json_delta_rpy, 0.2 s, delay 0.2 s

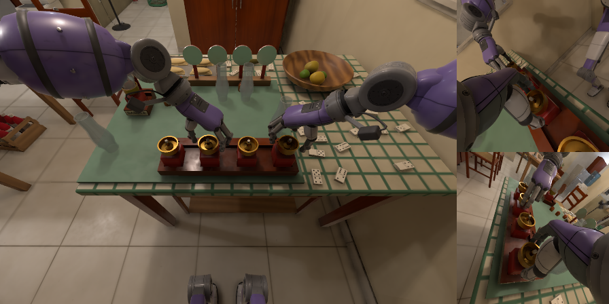R 452 -164 120, -1 0 -100, 44 90 0, 65, tips 15 6 124, 23 87 126, 7 87 125, -10 40 66. L 454 55 121, 0 1 -100, 25 97 1, 66, tips 15 -6 124, 24 -87 126, 6 -87 125, -10 -40 66. Base. Head 0 56. Camera 174 0 483, 57 0 -82, 0 -100 0

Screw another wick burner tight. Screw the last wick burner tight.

{"right": {"position": {"x": 0.4, "y": 1.3, "z": 1.0}, "rotation": {"roll": 0.2, "pitch": 0.0, "yaw": 10.6}}, "left": {"position": {"x": -0.5, "y": 0.2, "z": -0.4}, "rotation": {"roll": -0.2, "pitch": -0.1, "yaw": 10.9}, "grip": 0.67}}
